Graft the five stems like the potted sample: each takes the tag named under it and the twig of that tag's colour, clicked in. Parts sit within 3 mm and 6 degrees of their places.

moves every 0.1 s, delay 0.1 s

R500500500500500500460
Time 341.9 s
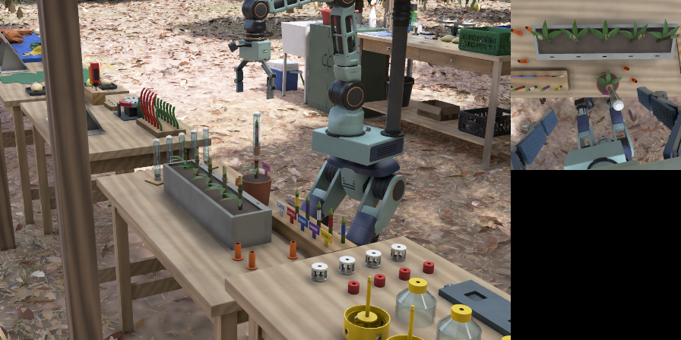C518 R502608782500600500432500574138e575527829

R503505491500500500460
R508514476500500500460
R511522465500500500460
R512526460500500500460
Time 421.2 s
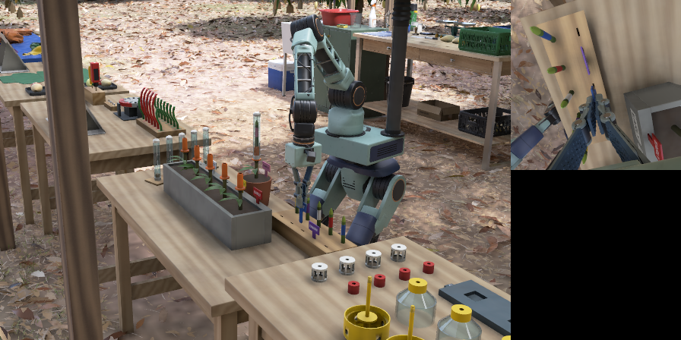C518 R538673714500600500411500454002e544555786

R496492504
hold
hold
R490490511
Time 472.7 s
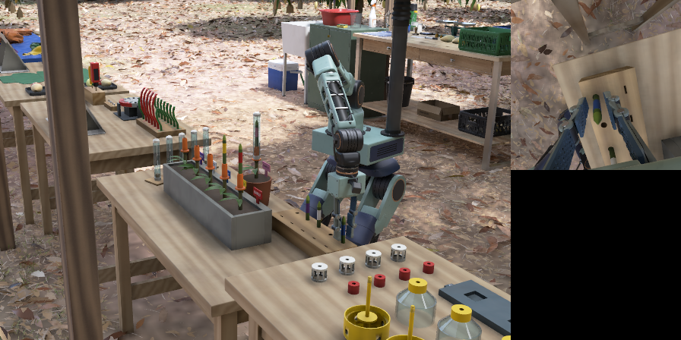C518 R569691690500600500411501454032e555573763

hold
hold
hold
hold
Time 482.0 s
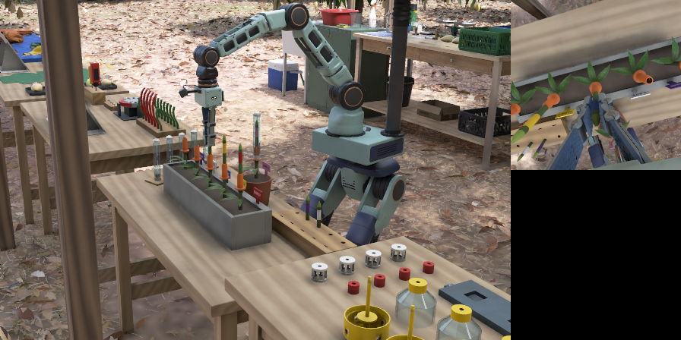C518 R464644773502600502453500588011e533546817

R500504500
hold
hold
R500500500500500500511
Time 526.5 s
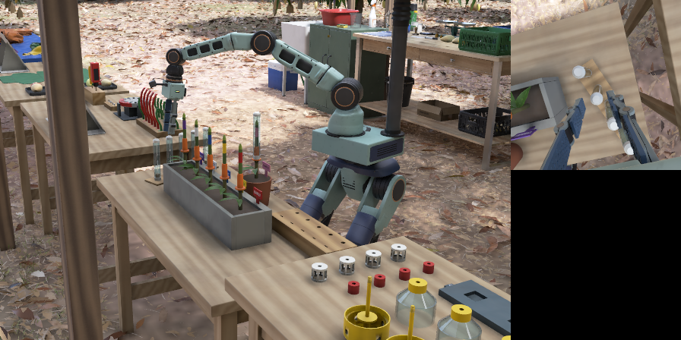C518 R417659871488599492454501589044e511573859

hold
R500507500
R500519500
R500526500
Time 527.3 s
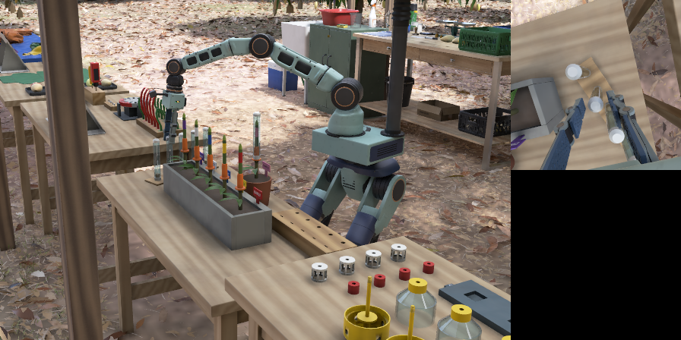C518 R417669871487599493454501589044e509576859

hold
hold
R500500499500500500478
hold
R500500500
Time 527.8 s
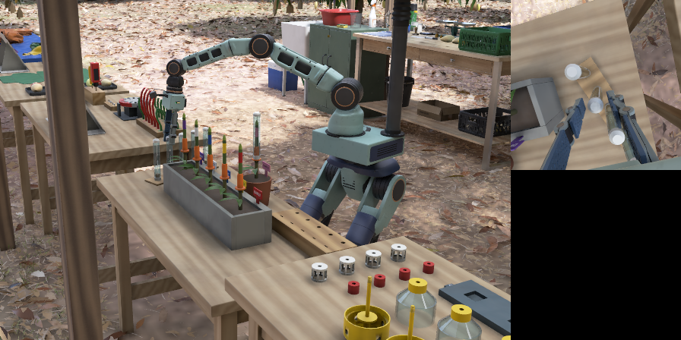C518 R417670871487599493454500589044e509576859

hold
hold
hold
R500495500
R500488500
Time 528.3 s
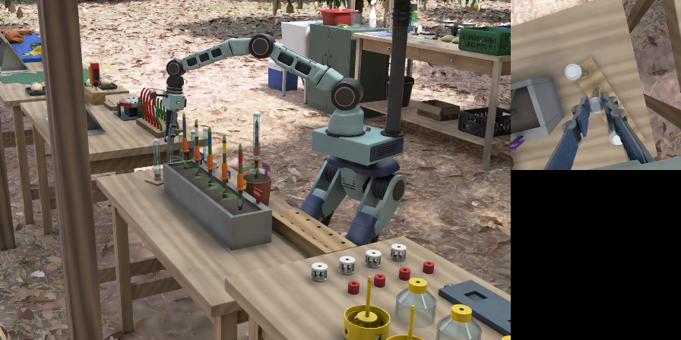C518 R417670871487599493454500589025e509576859

R500481500
R500477500
R501470496
R504461490
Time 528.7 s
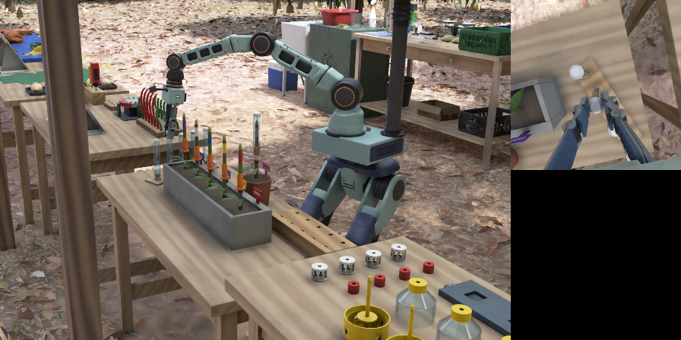C518 R417662871487599493454500589025e510574859

R505465489
R503483494
R500497499
hold
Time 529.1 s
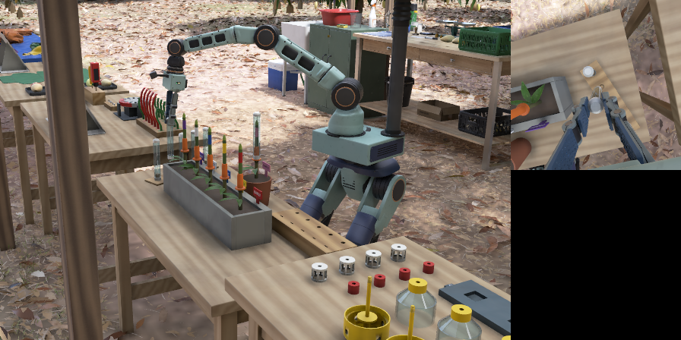C518 R419650867487599493454500589025e513568856

hold
R504486492
R508471484
R510459477
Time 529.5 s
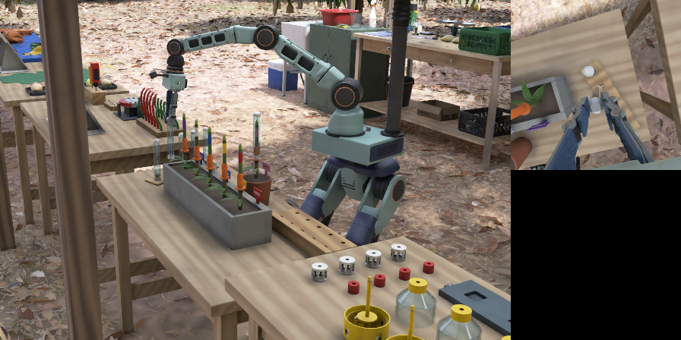C518 R419648866488599493454501589025e514567856

R511458475
R511458475
R512457474
R511458474
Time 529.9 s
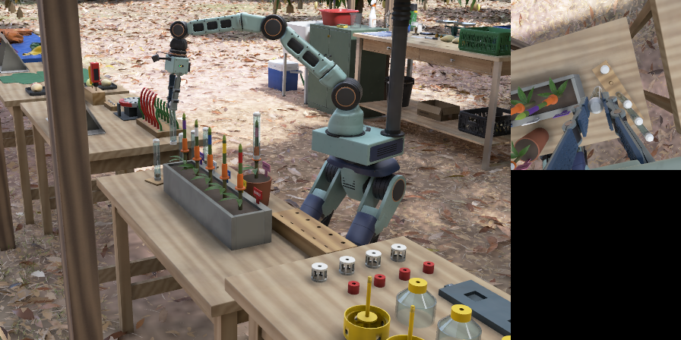C518 R423630856487599493454500589025e520557850

R511457474
R512457474
R512458473
R512458471
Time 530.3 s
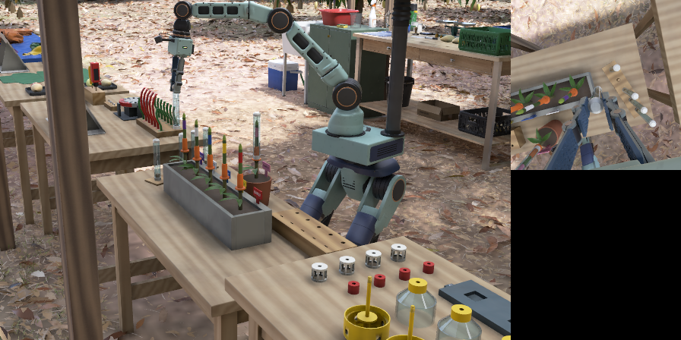C518 R428611845487599493454500589025e525551845

R512459471
R513463472
R513468471
R511484475
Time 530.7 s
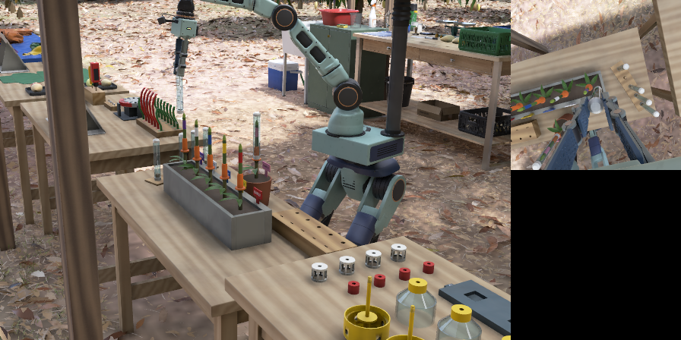C518 R434593832487599493454500589025e527548839

R508500482
R504505491
hold
hold
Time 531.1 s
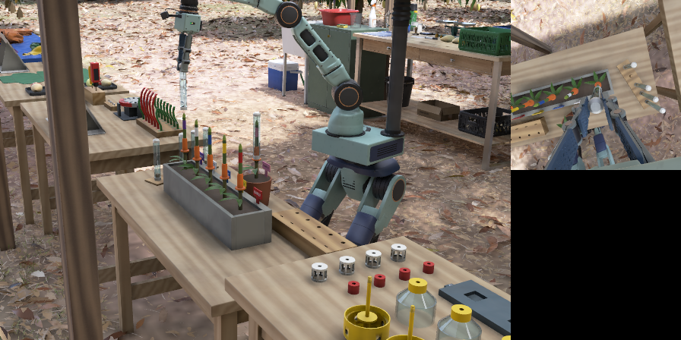C518 R437590824487599493454500589025e530546836

hold
hold
R500503500
R499507500
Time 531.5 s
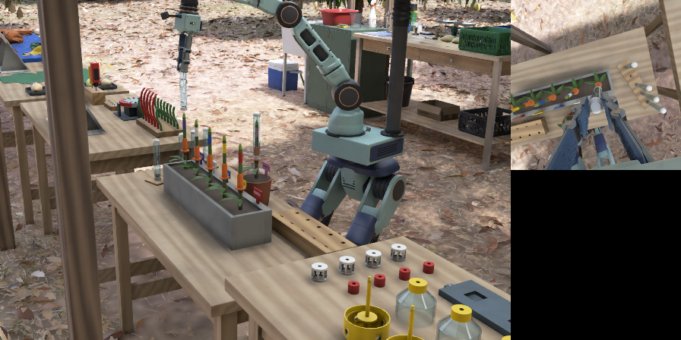C518 R437590824487599493453500589025e530546836

R499513500e503498505
R500520500
R500530500
R500539500
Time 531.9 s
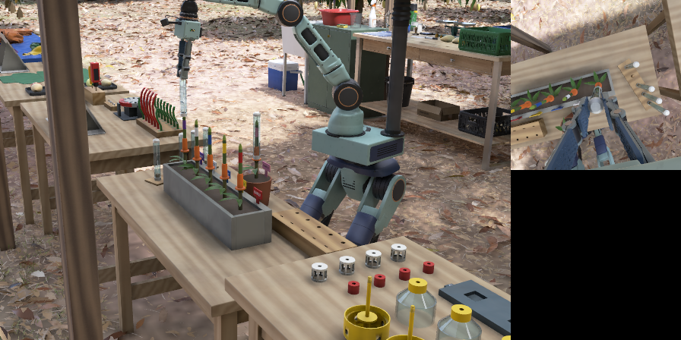C518 R437597824487599493454501589025e532545837

R500545500
R500546501
R500543500
R501538500
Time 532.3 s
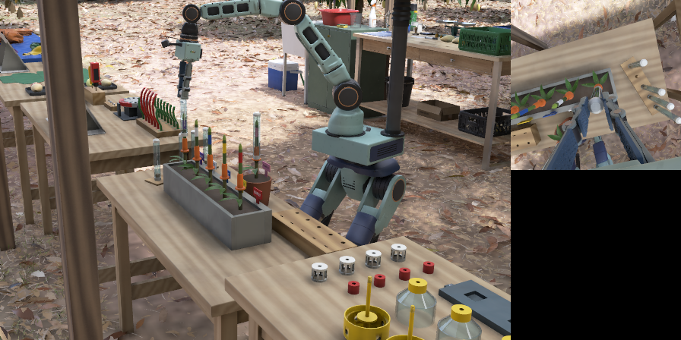C518 R437617824488599493453501588025e534543838

R501527500
R500518501
R500509501
R500503500
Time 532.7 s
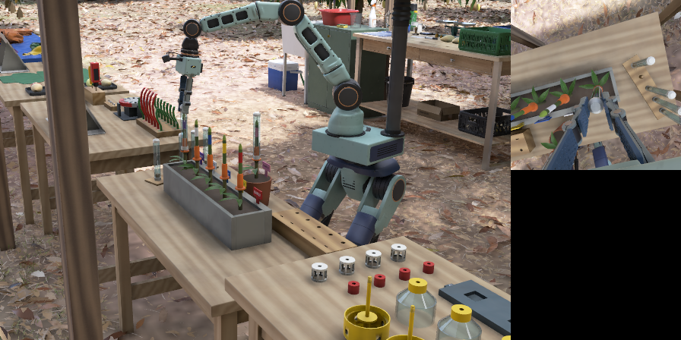C518 R437628824487599493454501589025e533544838

hold
hold
R500500500500500500519
hold
hold
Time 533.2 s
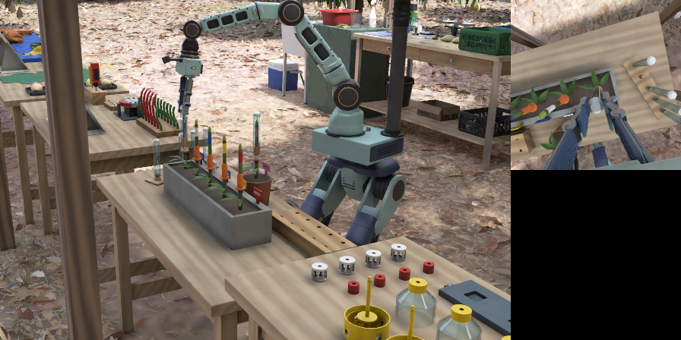C518 R437628824487599493454500589025e533544838

hold
hold
hold
R500499500
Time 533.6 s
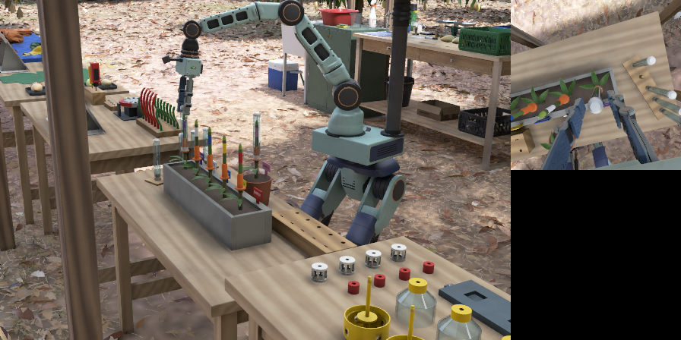C518 R437628824487599493454500589044e533544838

R500493500
R500485500
R500479500
R500477502
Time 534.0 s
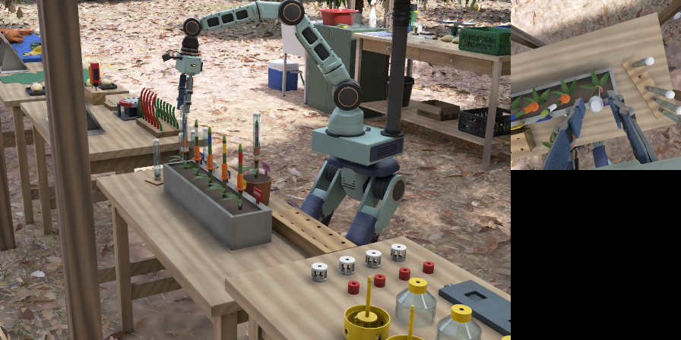C518 R437625824487599493454500589044e533544838

R498475514500500499500
R495477529
R493493540500500499500
R492509545501500499500
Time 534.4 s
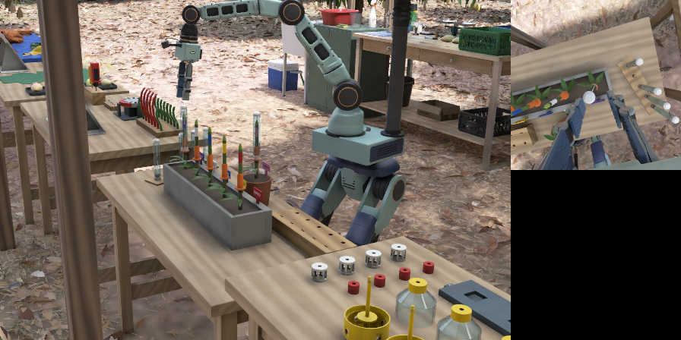C518 R436615830488599493454501589044e533544840

R492520545501500498500
R493525544
R493528542501500499500
R494530541
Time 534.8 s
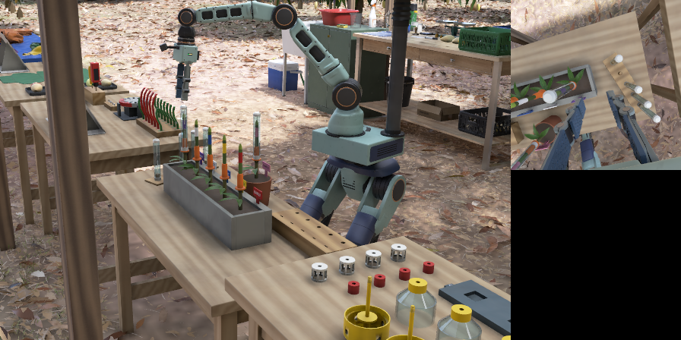C518 R433621849490599493454501589044e528549847

R494532538501500499500
R494534537
R494536535501500499500
R495537533
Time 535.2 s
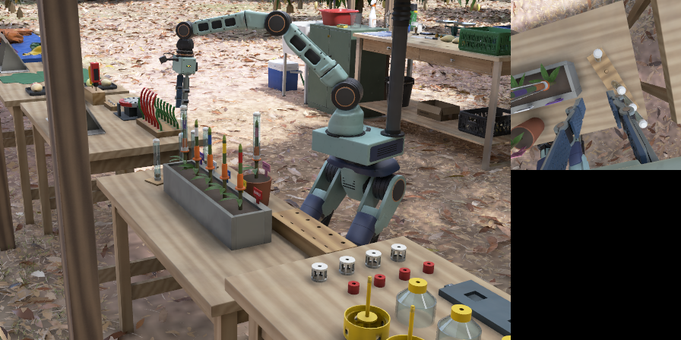C518 R431635866492600494453501589044e522556854

R495539529501500499500
R496537525
R497532517501500500500
R498525512
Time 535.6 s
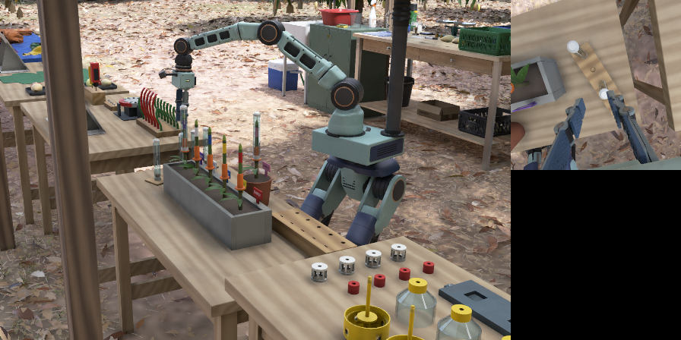C518 R429652879494600495453502588044e517565861

R499514505
hold
R500499500501500500500
hold
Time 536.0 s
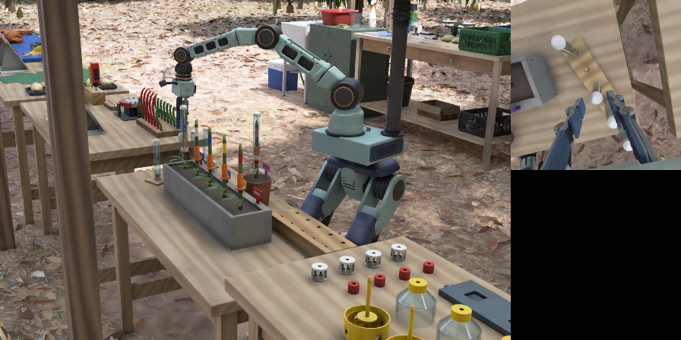C518 R428659882494600496454501589044e515568862

R500502500
R501513500
R501524500
R500526500
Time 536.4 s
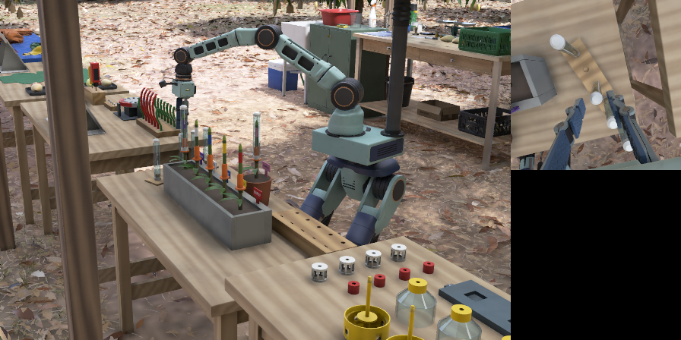C518 R428661882494600496453500589044e515569862

R500521500
R500510500
R500504500
hold
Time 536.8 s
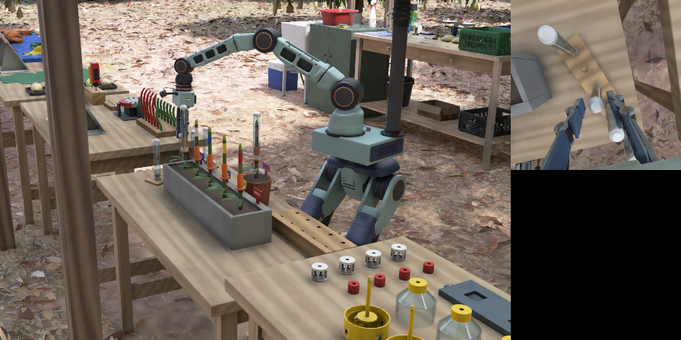C518 R428670882494600496454500589044e513571863

R500500500
R500500500500500500478
hold
hold
hold
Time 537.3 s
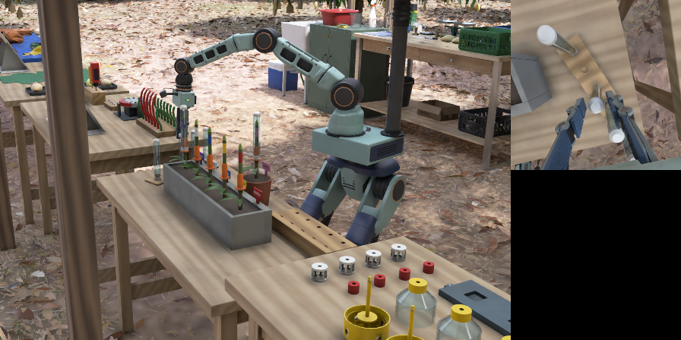C518 R428670883494600496454500589036e513571863

hold
hold
R500498500
R500492500
R500485500
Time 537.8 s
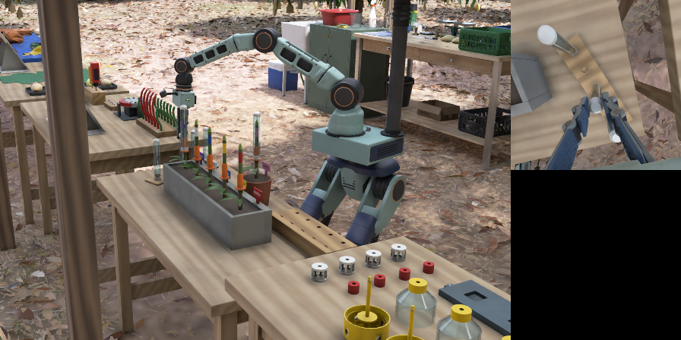C518 R428669883494600496454500589025e513571863

R500478500
R502474498
R512468490e516476497
R522466483
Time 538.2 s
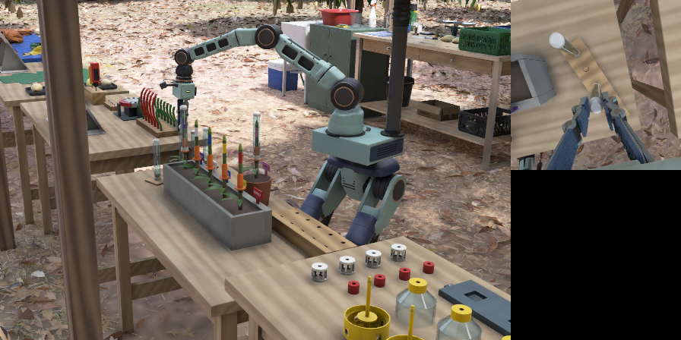C518 R429659882494600496454500589025e515568862

R518477488
R507493495
hold
hold
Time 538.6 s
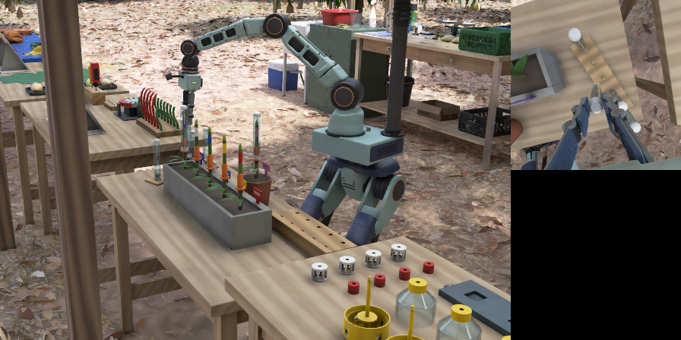C518 R435652878493600497454500589025e522558860

R512491491
R523482481
R527472473
R526470469
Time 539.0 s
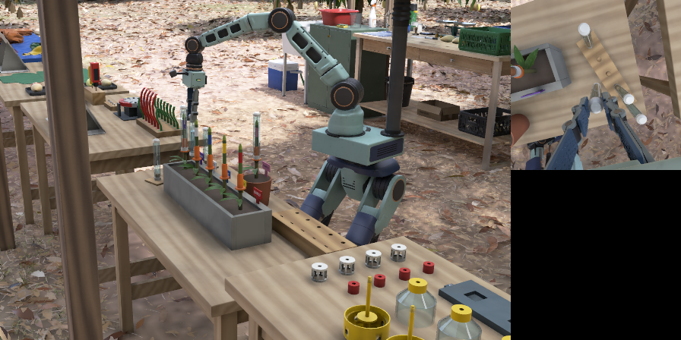C518 R441646872493600497454500589025e527552858

R523468468
R521466467
R518466466
R515467466
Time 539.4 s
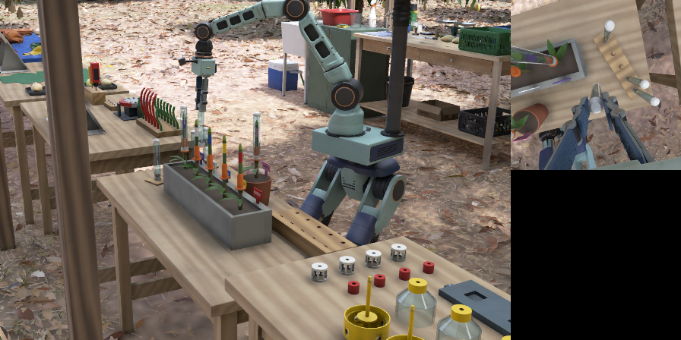C518 R451632858493600497454499589025e539541850

R514465464
R513464464
R511465464
R509466464
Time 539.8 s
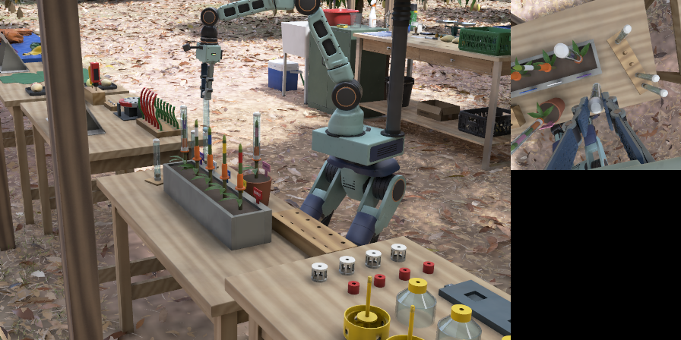C518 R457617843493600497454500589025e548535843

R507466463
R506466462
R505467462
R503468461
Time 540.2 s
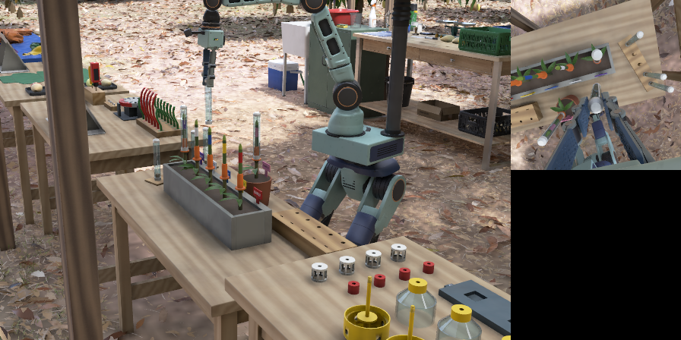C518 R460602827494600497454500589025e552533838

R499470460
R495472458
R489479458
R483488461
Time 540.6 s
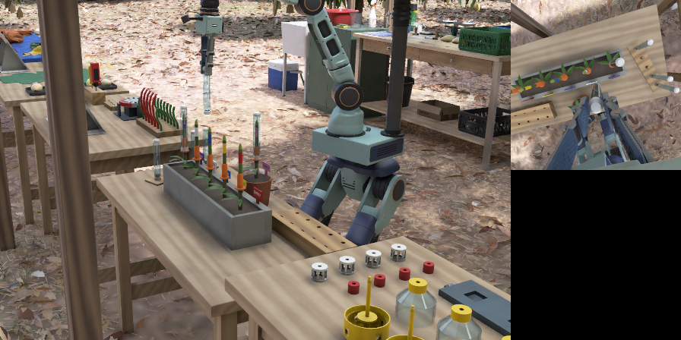C518 R459589809494600497453500588025e548535833

R480501474
R480509485
R488509494
hold
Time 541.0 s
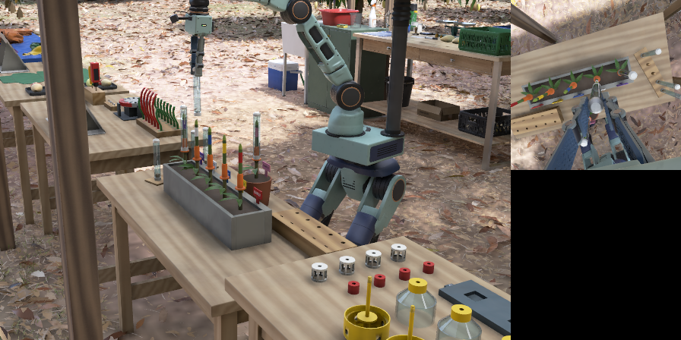C518 R451590798494600497453500589025e537541827

hold
hold
R499500500
hold
